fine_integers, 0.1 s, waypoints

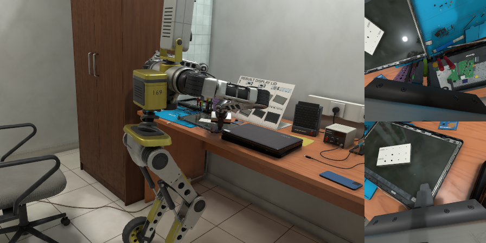R 407 46 772, 38 51 -78, 79 -61 -2, 0. L 493 373 867, 6 1 -100, 32 95 3, 10. Base. Camera -671 -1324 1320, 49 82 -29, 86 -50 4
40703,4620,77223,-24294,-11778,-8498,0,49346,37322,86725,4955,30423,381,1021,0,0,0

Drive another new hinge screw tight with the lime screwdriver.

40724,4635,77035,-24327,-11787,-8433,0,49363,37388,86424,15874,26520,692,20,-11,-3,1
